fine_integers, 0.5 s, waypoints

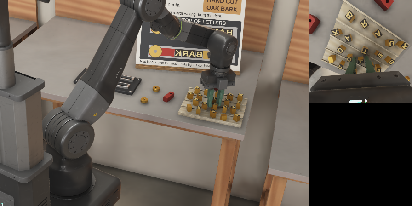R 573 -252 884, 0 0 -100, 74 -67 0, 25. Camera -920 -749 1800, 77 38 -52, 48 -88 7
57299,-25237,88360,-28726,-12668,-41,2494

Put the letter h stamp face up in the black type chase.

57283,-25229,88383,-28741,-12676,3,1294
